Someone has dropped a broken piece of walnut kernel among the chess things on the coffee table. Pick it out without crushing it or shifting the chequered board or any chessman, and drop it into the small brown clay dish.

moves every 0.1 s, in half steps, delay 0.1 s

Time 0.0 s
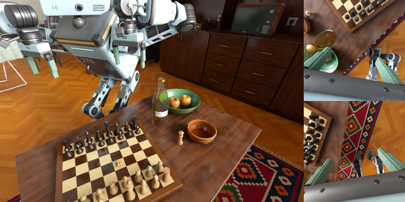C532 R388563398500600500407500537110e325520443 L477554406500600499407500537110e539512450

hold
L499504494
L498512481500502500460
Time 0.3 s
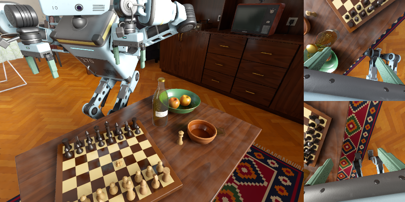C532 R388563398500600500407500537110e325520443 L477554406500600499407500537110e539512450

L498526461500508500460
L495542442500512502460
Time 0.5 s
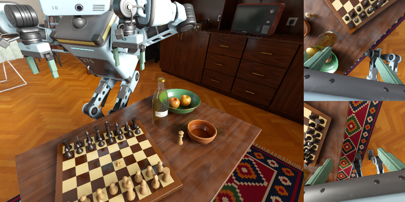C532 R388563398500600500407500537110e325520443 L476556403500600499407500538101e538512449

L492552427498516502460
L492556417498520502460
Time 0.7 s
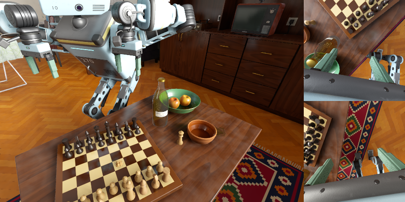C532 R388563398500600500407500537110e325520443 L476561396499600499410499543073e537512445

L491558413498522500500
L490558410498522500500
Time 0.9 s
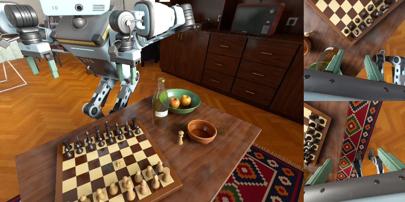C532 R388563398500600500407500537110e325520443 L475567386499600499413499550044e534512440

L490556410500522502500
L490556408500522502500
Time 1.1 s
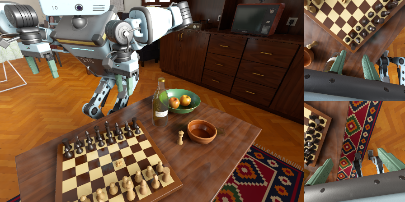C532 R388563398500600500407500537110e325520443 L474574376499600499418500557040e529510433

L490556408498522500500
L490554410498520500500
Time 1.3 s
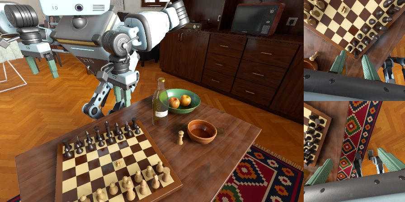C532 R388563398500600500407500537110e325520443 L473580366499600500423499564040e524509426

L489556412498520502500
L489560412498518502500
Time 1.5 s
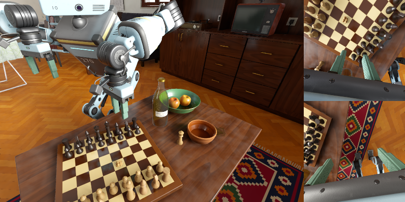C532 R388563398500600500407500537110e325520443 L472586357499600500428500569040e517510418

L490566420498516500500
L492570431500514500500
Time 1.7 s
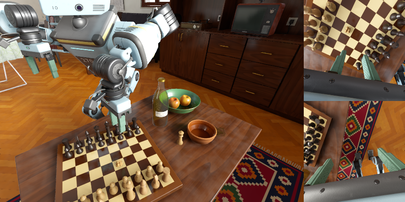C532 R388563398500600500407500537110e325520443 L471593347499600500433500574040e511513411

L492566447500508500500
L495560466498504500500
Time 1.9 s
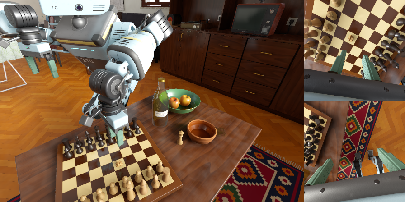C532 R388563398500600500407500537110e325520443 L470601340500600501436499577040e505517405

L495546483
L499530494498502502500
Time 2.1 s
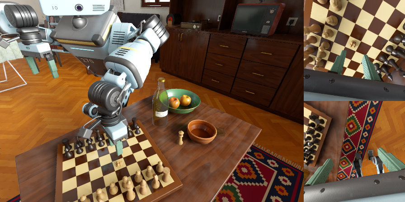C532 R388563398500600500407500537110e325520443 L470607337500600500437500578040e501522402

L500516498
hold
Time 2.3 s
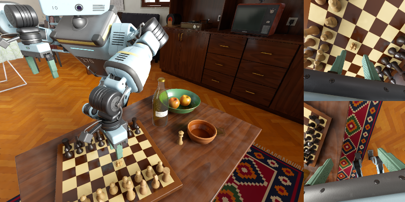C532 R388563398500600500407500537110e325520443 L470610337499600500438500578040e500523401

hold
L500500500
L502506498
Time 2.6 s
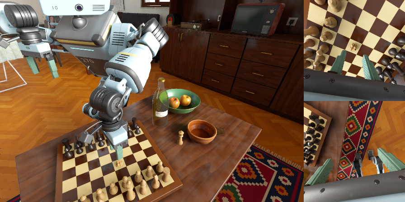C532 R388563398500600500407500537110e325520443 L469610337499600499438500578040e500524401

L505516497
L503530496
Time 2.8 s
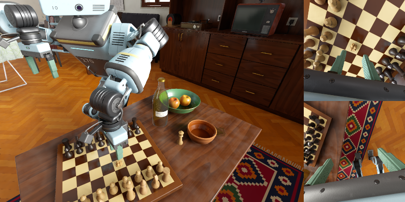C532 R388563398500600500407500537110e325520443 L470611337499600499438500578040e500524401

L500540498
L500542500
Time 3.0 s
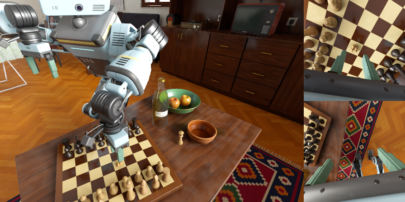C532 R388563398500600500407500537110e325520443 L470614336499600500438500578040e500526400

L500538500
L500530500
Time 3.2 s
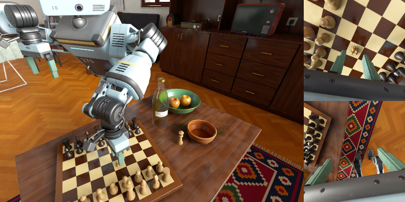C532 R388563398500600500407500537110e325520443 L470619336499600500438500578040e499528399

L500524500
L500516500
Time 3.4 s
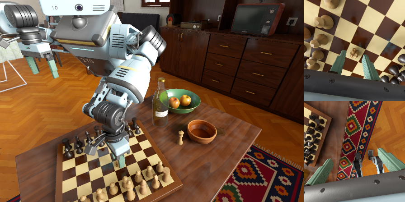C532 R388563398500600500407500537110e325520443 L470622336499600500438500578040e498530398

L500510500
hold
